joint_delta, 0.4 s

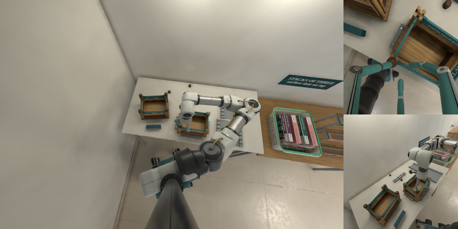R joints 63 67 -68 137 -99 96 6, 286 -216 187, -1 -2 -100, -47 -88 2, 47, tips 0 -32 201, 25 15 199, -25 14 200. Torso joints 453. Base. Camera 32 -29 1134, 36 -13 -92, -34 -94 0

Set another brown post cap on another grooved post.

R510490505479509510488499t500502499i500500500m501500500 B500500500
